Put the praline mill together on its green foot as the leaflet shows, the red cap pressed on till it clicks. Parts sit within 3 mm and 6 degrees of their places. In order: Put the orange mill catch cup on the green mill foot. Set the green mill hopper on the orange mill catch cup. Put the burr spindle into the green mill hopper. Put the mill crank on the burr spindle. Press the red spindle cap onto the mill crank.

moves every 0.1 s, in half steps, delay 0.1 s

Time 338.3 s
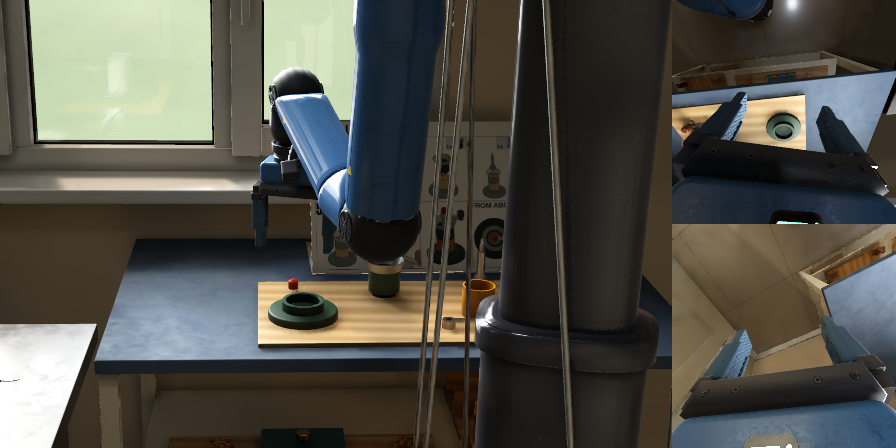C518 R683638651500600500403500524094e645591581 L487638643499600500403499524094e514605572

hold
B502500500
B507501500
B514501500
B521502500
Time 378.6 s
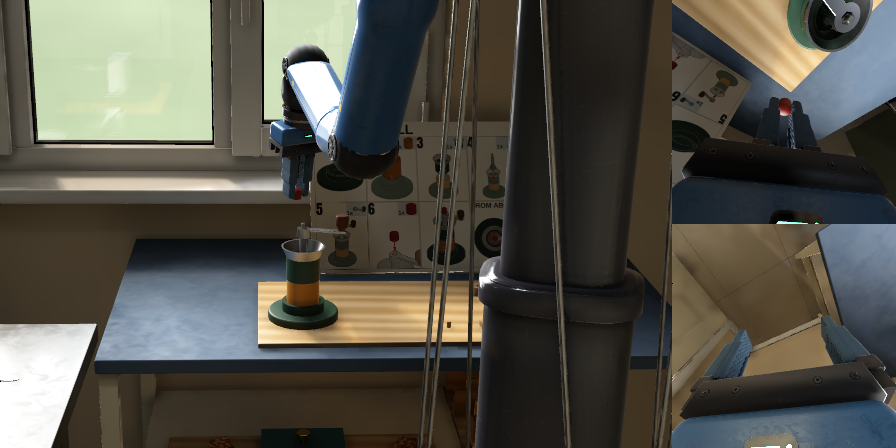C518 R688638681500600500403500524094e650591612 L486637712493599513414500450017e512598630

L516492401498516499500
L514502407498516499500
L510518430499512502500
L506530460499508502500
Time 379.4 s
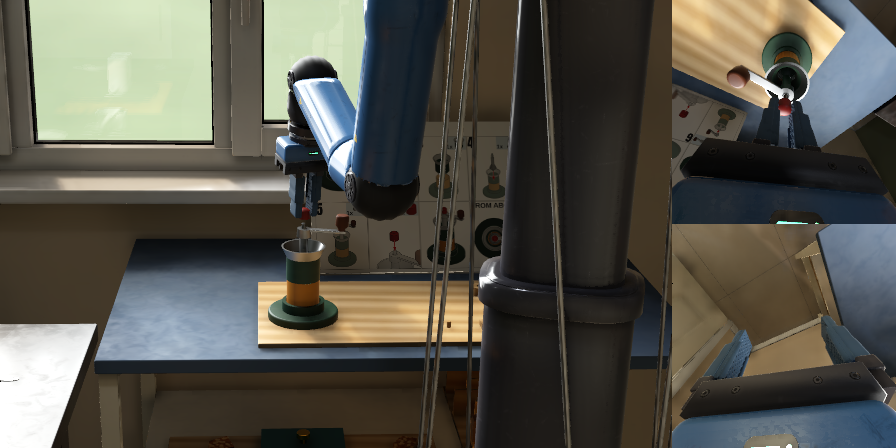C518 R688638681500600500403500524094e650591612 L489640691494599513408500461017e517604610

L501500498
L501504496
L499508496
L499510498
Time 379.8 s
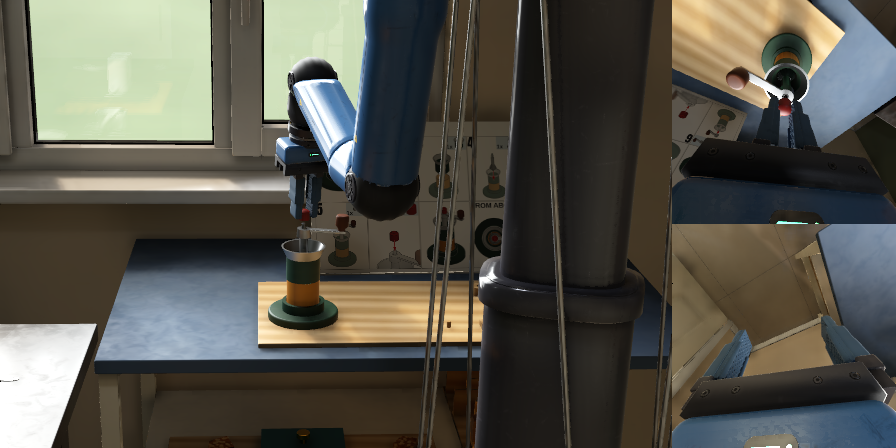C518 R688638681500600500403500524094e650591612 L489641690494599513408500461017e517604610

L500510500
L500510500
L500510500
L500510500
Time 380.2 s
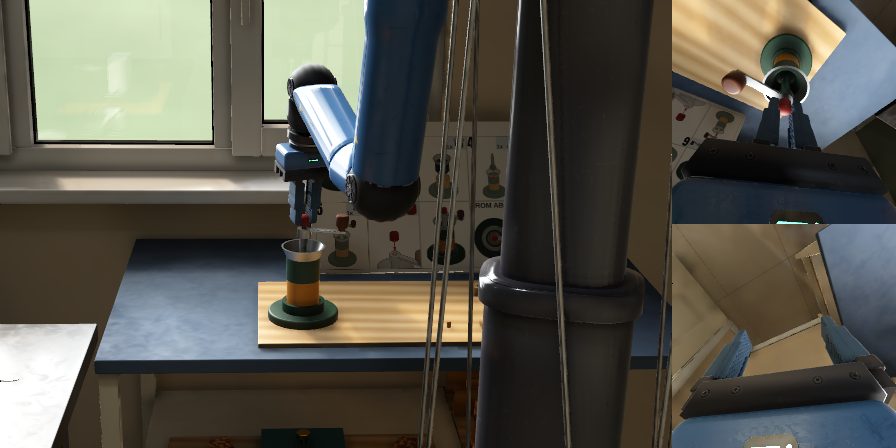C518 R688638681500600500403500524094e650591612 L489644690494599512408500461017e517604609

L501512498
L501512498
L501516498
L500516500
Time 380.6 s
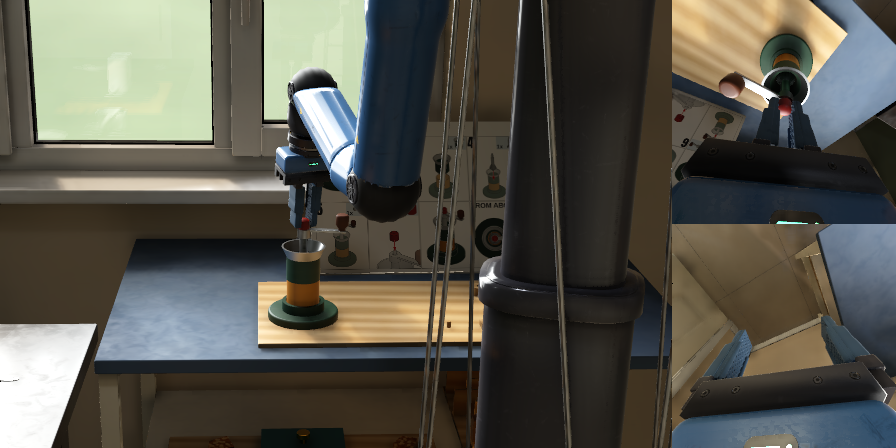C518 R688638681500600500403500524094e650591612 L489645690494599513408500461017e517604609

hold
L500512500
L500508500
L500504500
L501502498
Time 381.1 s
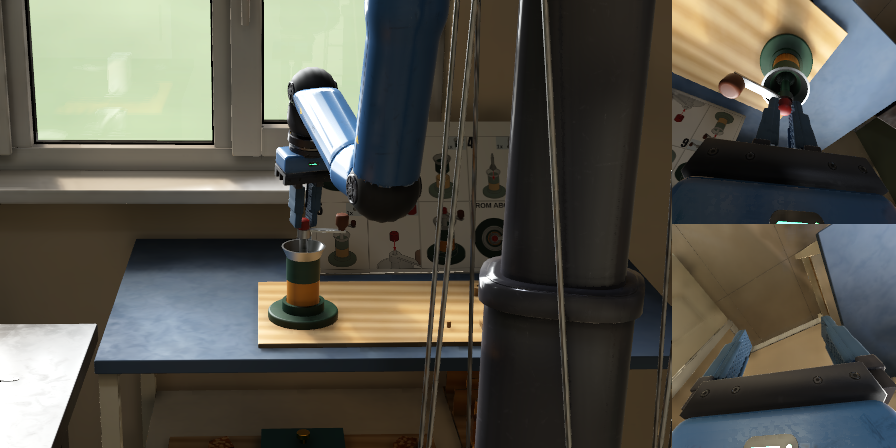C518 R688638681500600500403500524094e650591612 L489645690494599513408500461017e517604609

hold
hold
L500502500500500500519
hold
hold
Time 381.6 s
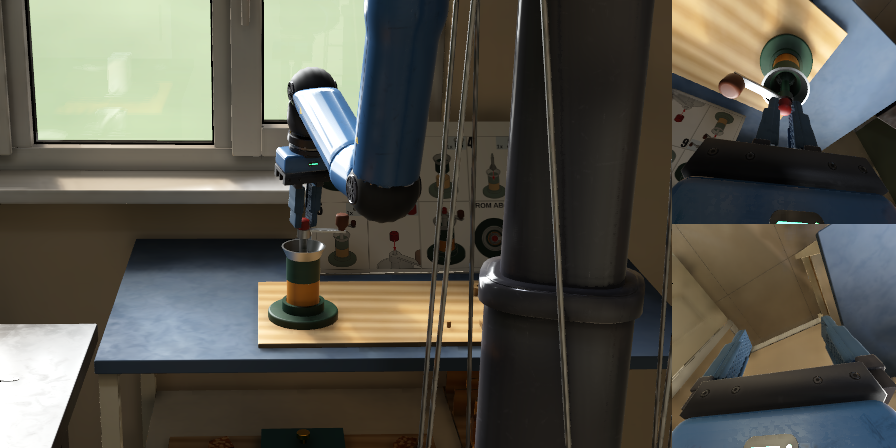C518 R688638681500600500403500524094e650591612 L489645690494599513408500461018e517604609

hold
L501496498
L496474499
L489448501
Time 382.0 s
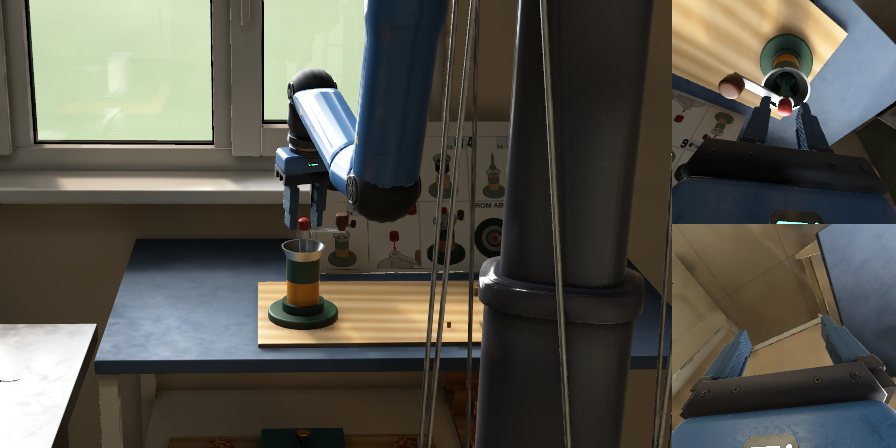C518 R688638681500600500403500524094e650591612 L489644690494599513408500461036e517604609

L458454512
L420476520
L400494525
L400504525
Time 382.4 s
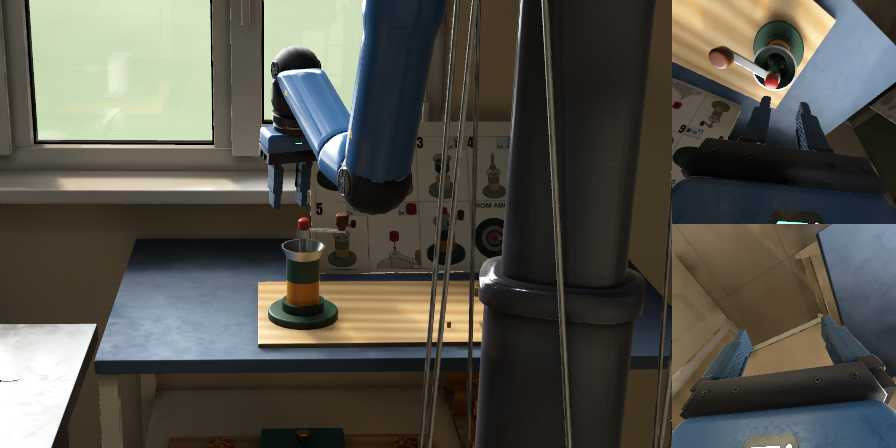C518 R688638681500600500403500524094e650591612 L477636693494599513408500461036e511602618

L416506521
L438504515
L467502508
hold
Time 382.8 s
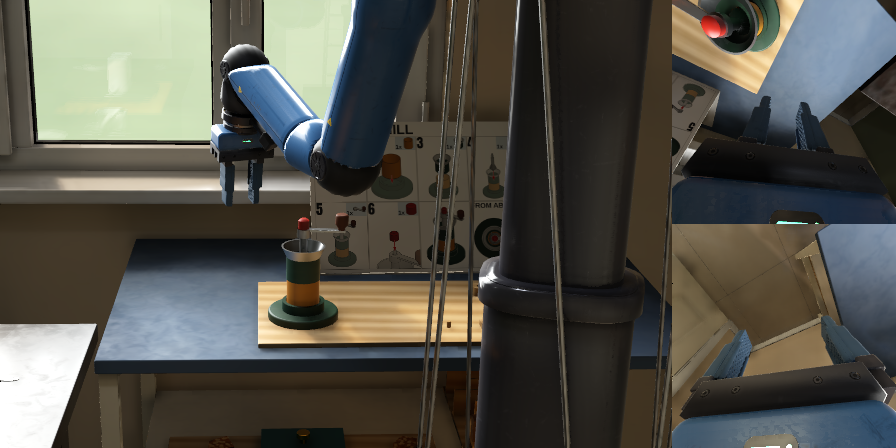C518 R688638681500600500403500524094e650591612 L460637697495599513408500461036e504599624

hold
hold
hold
hold
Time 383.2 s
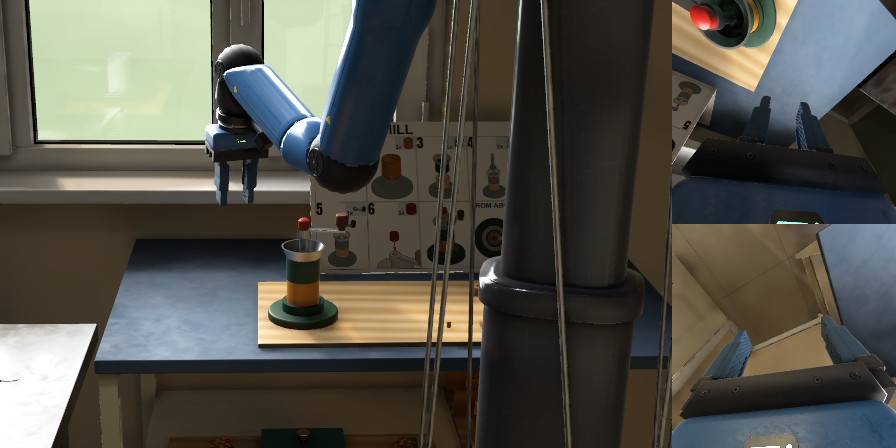C518 R688638681500600500403500524094e650591612 L460637697494599513408500461036e504599624

hold
hold
hold
hold
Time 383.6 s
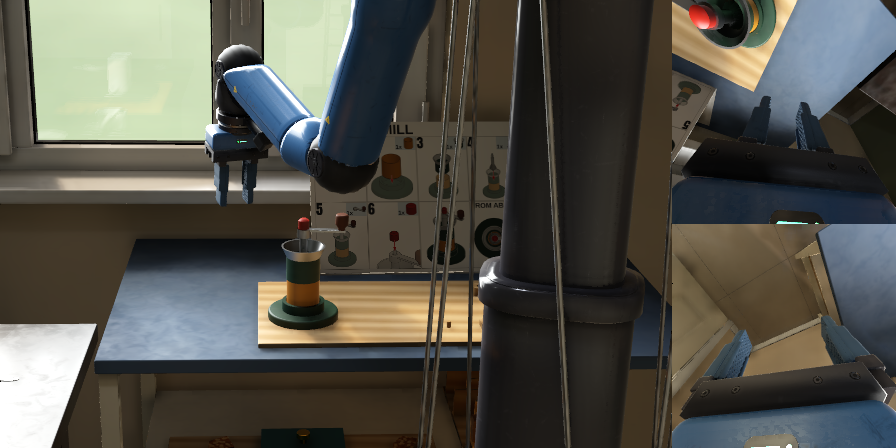C518 R688638681500600500403500524094e650591612 L460637698494599513408500461036e504599624

hold
hold
hold
hold
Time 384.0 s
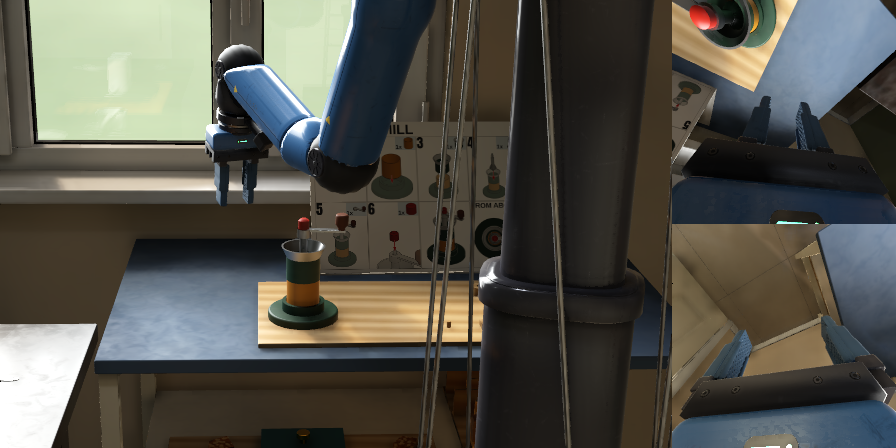C518 R688638681500600500403500524094e650591612 L460637698494599513408500461036e504599624

hold
hold
hold
hold
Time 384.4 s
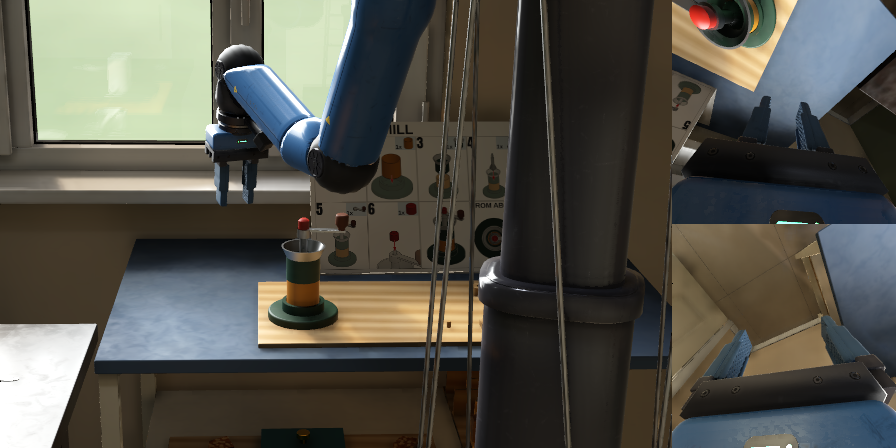C518 R688638681500600500403500524094e650591612 L460637698494599513408500461036e504599624

done
